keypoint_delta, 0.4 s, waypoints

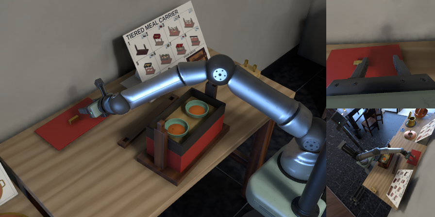R -279 1004 1119, -63 55 55, 66 0 76, 62. Base. Camera 1849, 1 67 74, 100 -1 0

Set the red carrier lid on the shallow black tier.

R500500500500501501500501501 B499565499
